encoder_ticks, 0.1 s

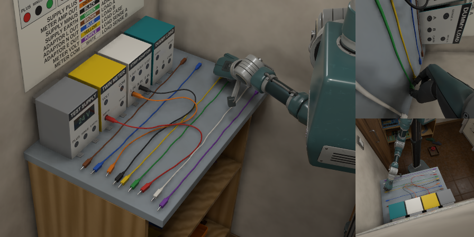R joints -13 16 41 89 -11 -38 -20, 299 -642 13, -23 -68 -70, 94 -33 2, 0, tips 15 37 124, 16 58 126, 6 44 69, -9 40 61, -21 39 56. Torso joints 860. Base. Camera 216 921 1104, 12 -76 -63, -98 -20 6
1895,2229,2519,3060,1926,1611,1816,0,15,37,124,16,58,126,6,44,69,-9,40,61,-21,39,56,860,0,0,2048

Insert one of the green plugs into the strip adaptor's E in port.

1893,2230,2519,3063,1932,1606,1815,0,17,53,119,19,41,119,6,44,66,-9,40,58,-21,39,54,860,0,0,2048
